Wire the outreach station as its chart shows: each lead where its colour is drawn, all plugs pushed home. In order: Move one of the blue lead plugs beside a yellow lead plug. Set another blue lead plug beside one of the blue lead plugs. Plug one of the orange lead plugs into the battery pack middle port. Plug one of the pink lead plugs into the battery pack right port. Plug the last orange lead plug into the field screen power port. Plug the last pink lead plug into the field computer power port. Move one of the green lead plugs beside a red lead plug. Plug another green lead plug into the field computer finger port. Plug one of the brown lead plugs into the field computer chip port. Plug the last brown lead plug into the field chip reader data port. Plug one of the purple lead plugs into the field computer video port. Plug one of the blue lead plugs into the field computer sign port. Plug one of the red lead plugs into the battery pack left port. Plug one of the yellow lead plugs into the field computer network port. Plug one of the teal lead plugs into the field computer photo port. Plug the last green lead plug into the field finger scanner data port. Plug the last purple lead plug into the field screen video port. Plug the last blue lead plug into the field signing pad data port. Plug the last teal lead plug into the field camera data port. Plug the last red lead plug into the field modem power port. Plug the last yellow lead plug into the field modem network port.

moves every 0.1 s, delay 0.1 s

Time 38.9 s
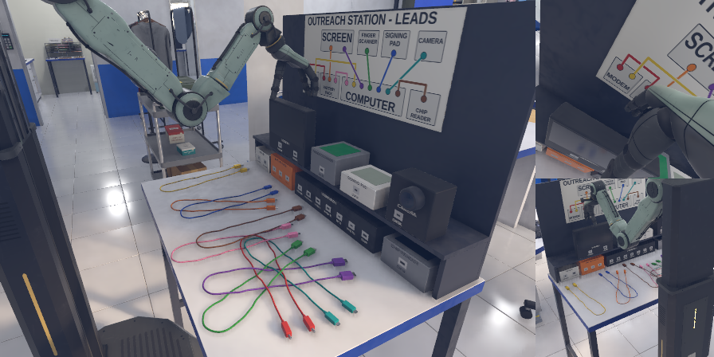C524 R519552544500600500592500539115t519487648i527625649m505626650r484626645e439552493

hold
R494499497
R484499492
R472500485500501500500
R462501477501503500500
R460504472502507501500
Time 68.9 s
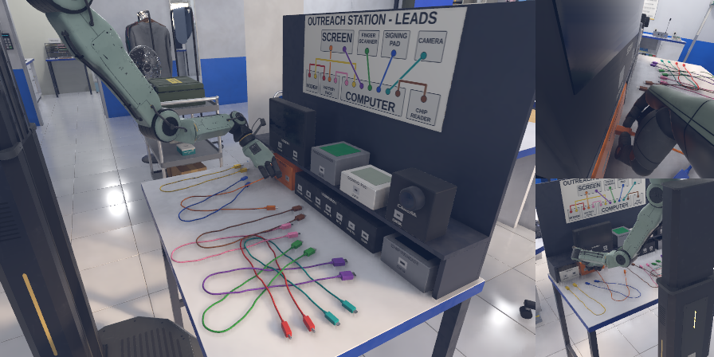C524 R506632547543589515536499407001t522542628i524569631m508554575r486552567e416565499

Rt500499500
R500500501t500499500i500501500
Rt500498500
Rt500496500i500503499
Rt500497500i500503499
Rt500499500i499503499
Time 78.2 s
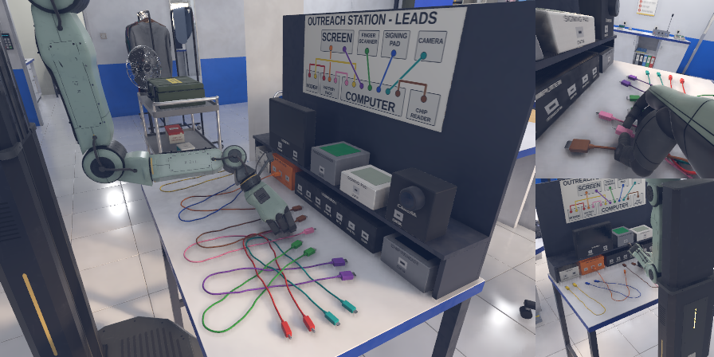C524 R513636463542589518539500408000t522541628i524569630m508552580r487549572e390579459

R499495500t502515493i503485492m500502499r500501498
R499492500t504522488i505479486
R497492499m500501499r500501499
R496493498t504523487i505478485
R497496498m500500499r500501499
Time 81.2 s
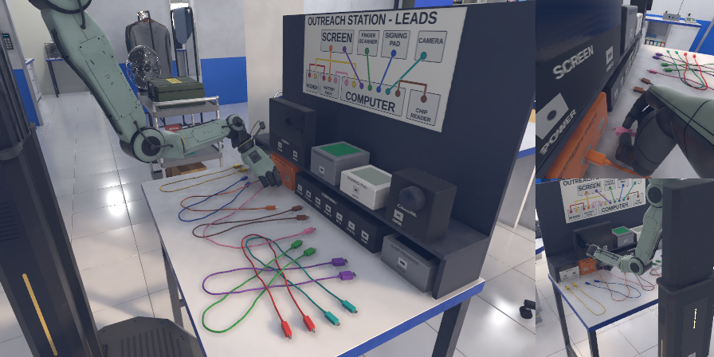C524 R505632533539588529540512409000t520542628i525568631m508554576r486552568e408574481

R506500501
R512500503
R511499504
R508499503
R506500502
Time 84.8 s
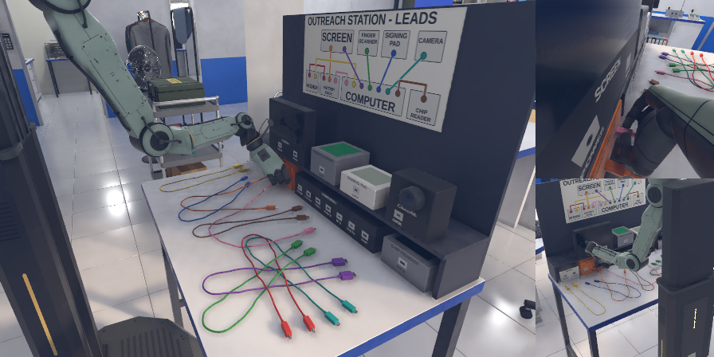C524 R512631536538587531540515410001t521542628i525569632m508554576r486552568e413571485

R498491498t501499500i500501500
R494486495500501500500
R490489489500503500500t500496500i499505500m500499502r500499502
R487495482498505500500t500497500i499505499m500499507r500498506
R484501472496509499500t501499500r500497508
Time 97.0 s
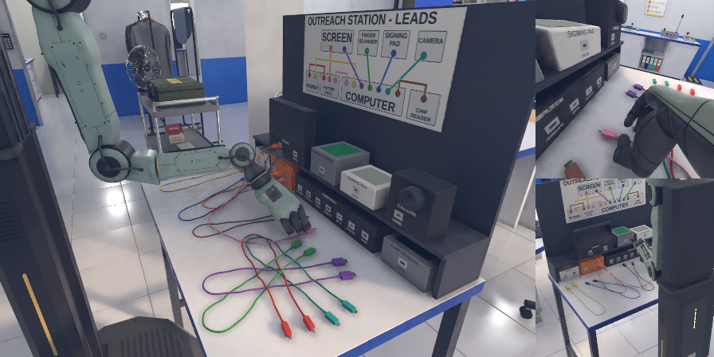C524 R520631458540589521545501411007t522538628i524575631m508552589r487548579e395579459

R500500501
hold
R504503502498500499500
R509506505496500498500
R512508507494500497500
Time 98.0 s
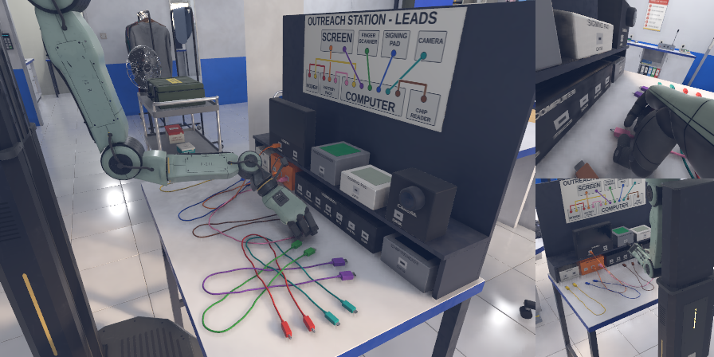C524 R527638461544589512545490411007t522538628i524575631m508552589r487548579e401578461

R495501508
R495502508
R498504505505500503500
R500506501509500505500
R500504500507500504500t500500501
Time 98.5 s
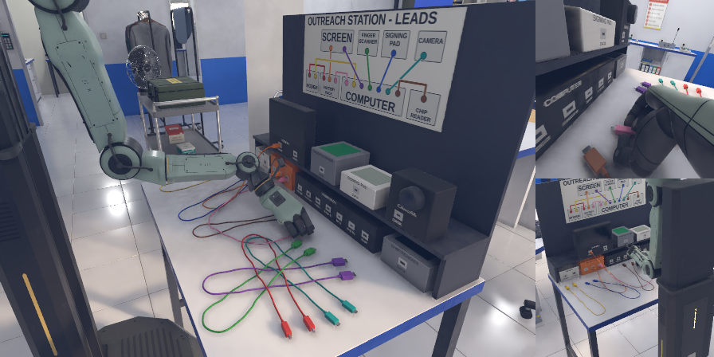C524 R525640465544589515544493411006t522538628i524575631m508552589r487548579e401578462

hold
hold
R500502500i500499500
Rt500503501i501495500
R500501500
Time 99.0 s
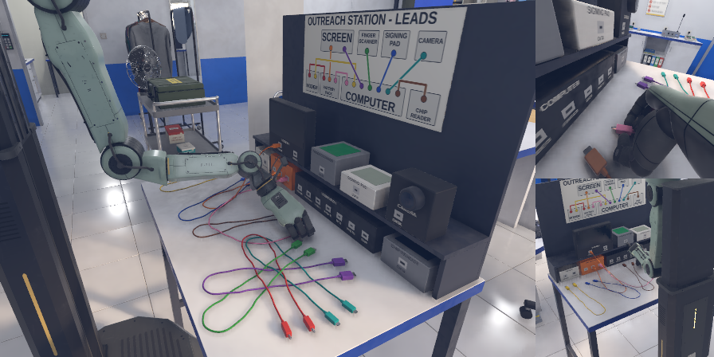C524 R525640465541589520545500411005t523539628i524575630m508552589r487548579e401578461

Ri500495500
Rt499499500i499500500
R500500500t500507496i501492496m500500498r500500499
R498493499t501515492i503485491m500500496r500500496
R495484498t502518490i504482489
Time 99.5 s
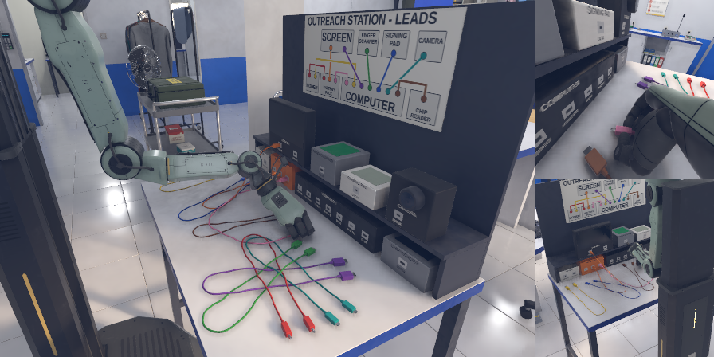C524 R525640465540589520545500410001t523541628i524570630m508552589r487548579e401578461

R491477500t502514493i503487492m500500496r500500496
R489475505t501511495i502489494m500500496r500500497
R487479518t501513494i502487493m500500496r500500497
R485484530t501515493i503485492m500500496r500501497
R483491537499501500500t502518491i504483490m500500496r500501497
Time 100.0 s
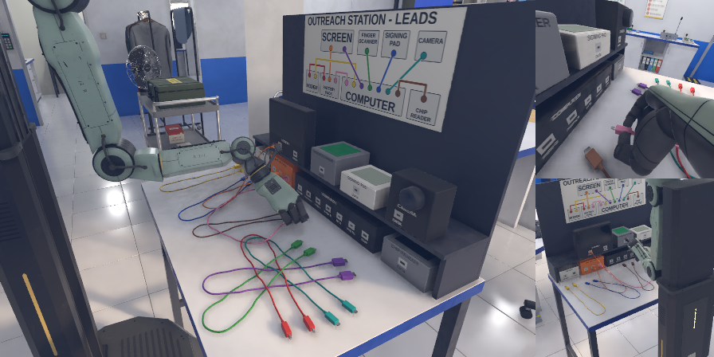C524 R519629468541589520545500410000t523542628i524569630m508553582r487548573e396578461

R481496541t502519489i502481488m500500496r500501497
R480499542t503522487i498480486r500501497
R481501542500500500500m500501498
R486504545m500501498r500501498
R493507546500500500500r500502499
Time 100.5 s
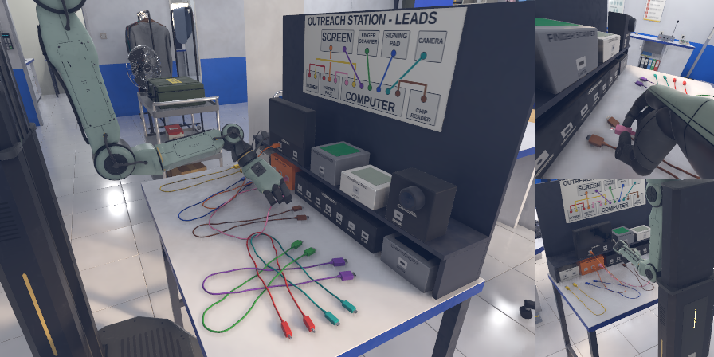C524 R510626488541589518543498410000t522543628i525569631m508553577r487550569e394579463

R504509542
R513511535
R517509524
R516506514
R510503507501500500500
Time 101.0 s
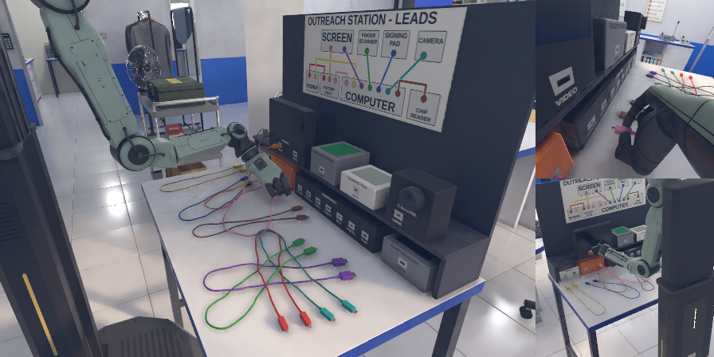C524 R512631510542589517543497410000t522543628i525569631m508554576r487552568e404576473

hold
R500499500500500500500t504520489i503480487
Rt504516492i502484490m500501499r500501499
R500500500t503512494i501488493m500501498r500501498
Rt503509496i500490494m500501499
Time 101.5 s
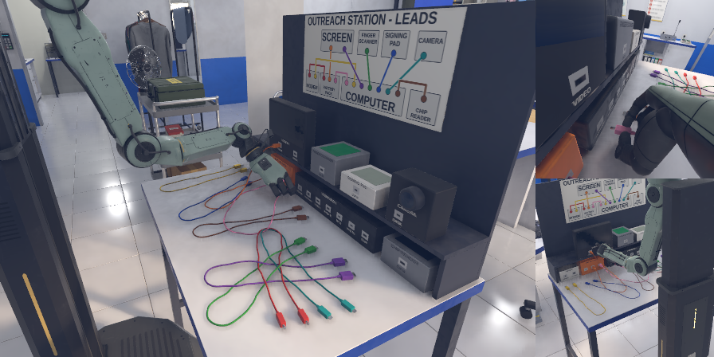C524 R515632512542589518543498410000t523543628i527569631m508554575r487552567e407575475

Rt502509496
Rm500500501r500499501
hold
hold
hold
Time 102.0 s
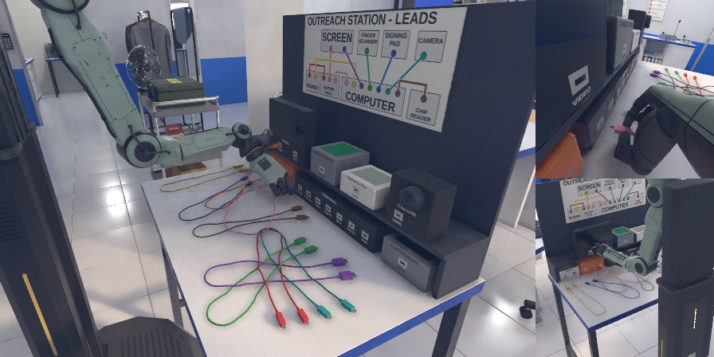C524 R515632512542589518543498410000t523543628i525569631m508555575r487552567e407575475

R505500503500503499500
R509500505501504498500
R510500505501503499500t502511495i501489494
R508501504t502509495i501490494
R506500503
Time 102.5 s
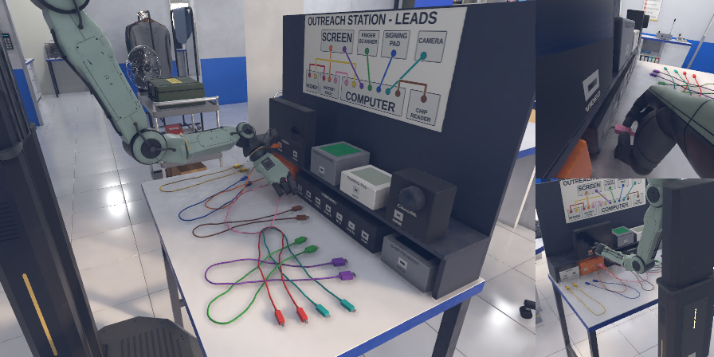C524 R518632514544588517539498408000t523542628i524569631m508555575r487552567e410574478

R504499502
R503499502
R503500502
R503499502t502511495i502489494
R503498503t503514494i503487493m500499501
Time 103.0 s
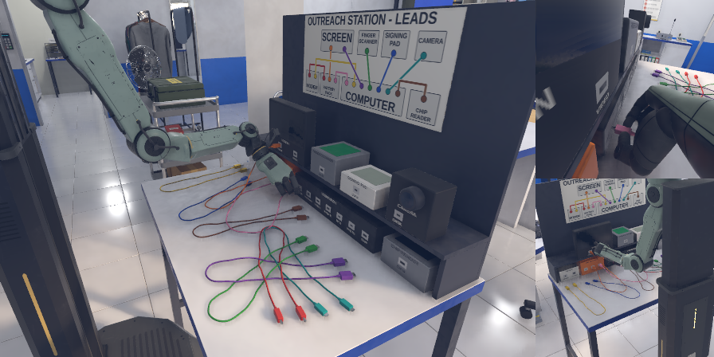C524 R520632515544588517538498408001t523542628i524569630m508555575r487552567e413573479

R504498504t503516492i503485491
R505498504t504518491i503483490
R505498504t504519489i503481487
R506498504t505522488i504479486
R506499504t505521488
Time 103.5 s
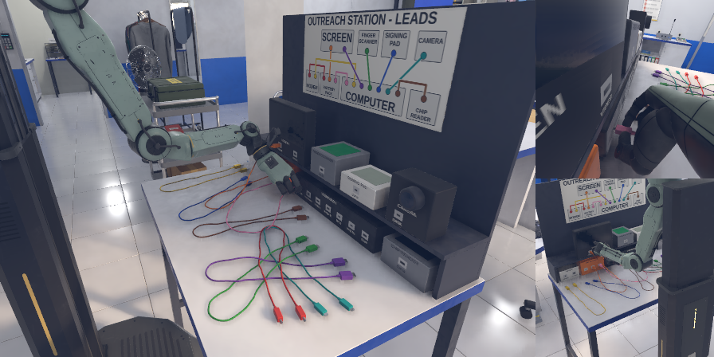C524 R521632515544588516538498408000t522543628i525570631m508554576r487552567e414573480

R506500504
R507500504
R506500504
R505500504
hold
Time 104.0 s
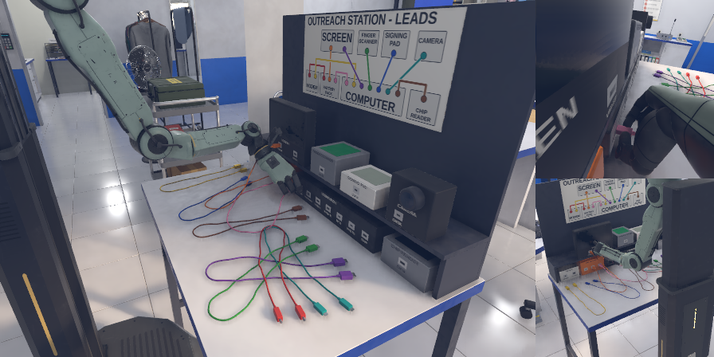C524 R522632516544588516538498408000t522543628i524570631m508554576r487552567e415572481

R502499502
R500499501
R500500500
hold
hold
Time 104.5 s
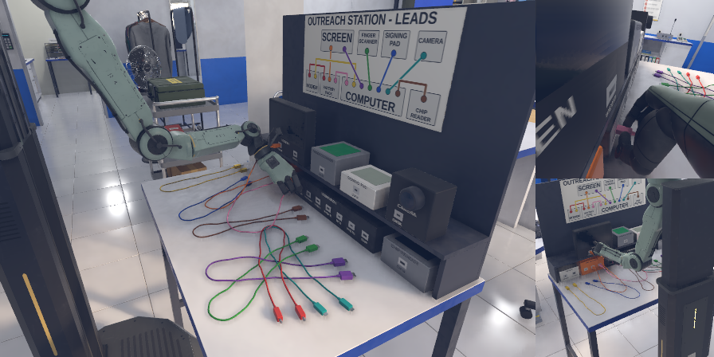C524 R522632516544588517539498408000t522543628i524570631m508554576r487552567e414572480

R500500501t503511495i502488494
Rt499500500i500499500
Rt500499500i500501500
R500500501t500499500
Rt500499500i500501500
Rt500498500
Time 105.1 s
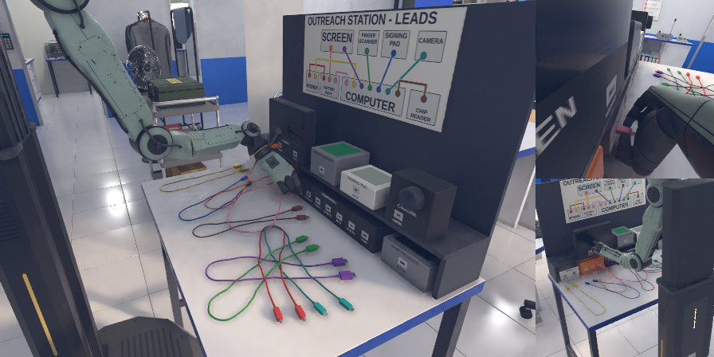C524 R522632516544588517539498408002t522541628i524571631m508554576r487552567e414572481

Rt500496500i500503500
Rt501497500i500503499
Ri500503499
Rm500499504r500499504
Rm500498508r500497507
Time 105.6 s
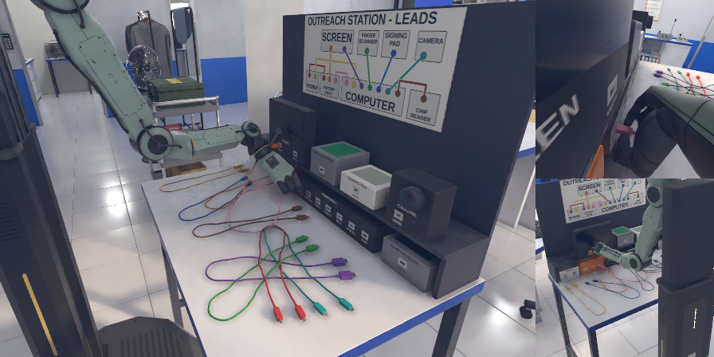C524 R522632516544588517539498408007t522538628i524575630m508554576r487552567e414572481

Ri500499500m500498509r500497508
R498495499m500500507r500498507
R494488497m500501506r500500505
R489486491r500500504
R485491481
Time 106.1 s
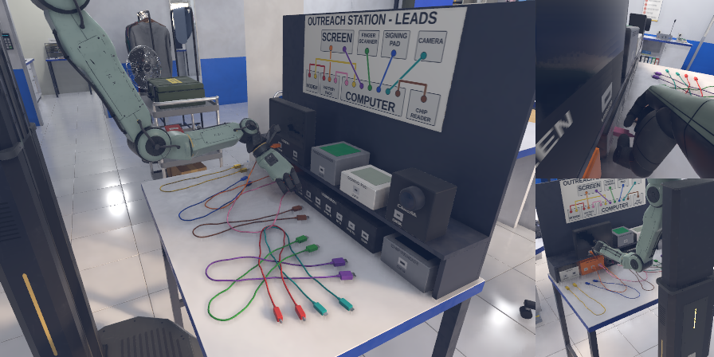C524 R521629516544588517539498408006t522538628i524574630m508552587r487548577e413573480

R481497470500499500500
R478502460
R479504454500499500500
R485503450
R495502449500499501500
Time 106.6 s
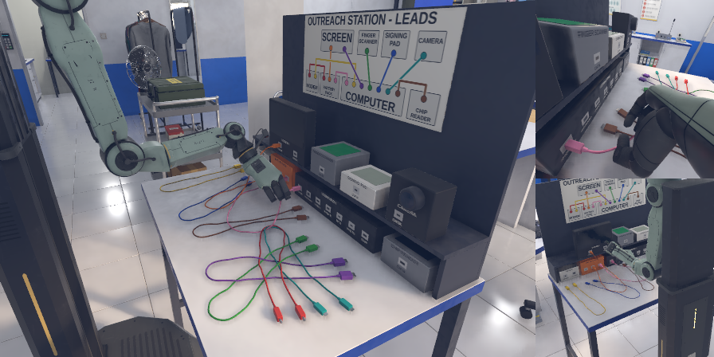C524 R509628495543588518540499409006t523538628i524574630m508552589r487548580e398578466

R506502449
R514502450
R519501451499499500500
R520501452
R518502451500499500500
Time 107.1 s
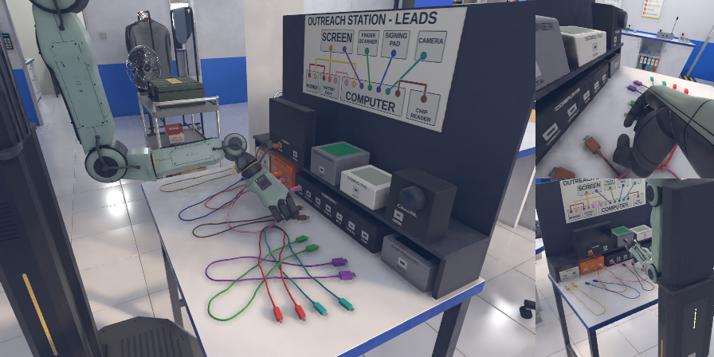C524 R515628467541589519543500410006t523538628i524574630m508553589r487548580e391579460

R514503450
R509505449499499500500
R504506455
R501505466
R500503480
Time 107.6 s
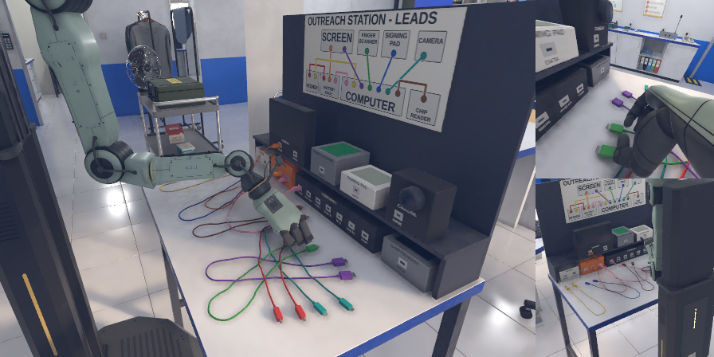C524 R520631441540589521545500411006t523538628i524574630m508553589r487548580e394579458

R500501492
hold
R501500500500500500500
hold
R500500500
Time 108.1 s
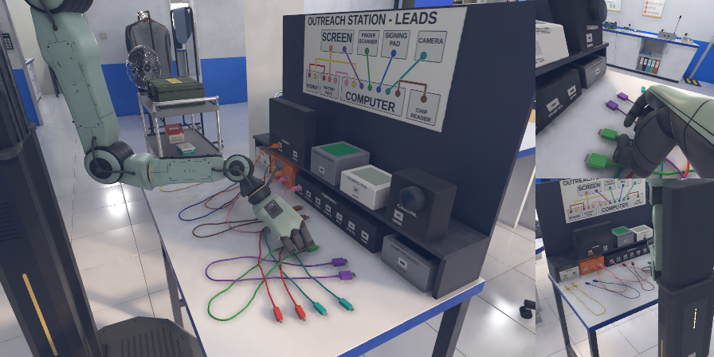C524 R520631437541589520545500411006t523538628i524574630m508553589r487548580e394579457

R502502502501500500500t500496500i499504500
R507504503503500501500
R511507504505500503500
R513511505505500503500
R512513505505500502500
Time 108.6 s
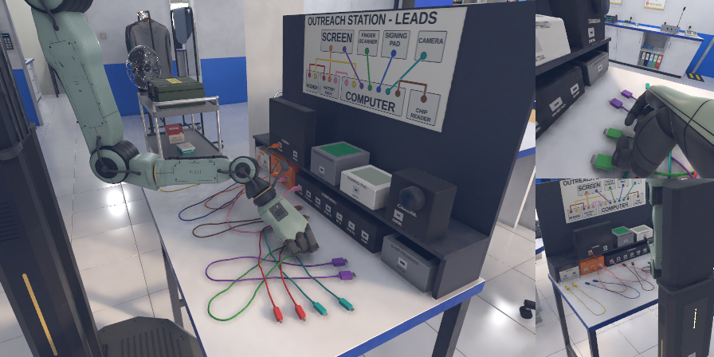C524 R523634439538589525545506411012t522534628i523578630m508553589r487548580e398578457

R507513503503500502500
R504510498501500501500
R505506491
R507502486
R508501484
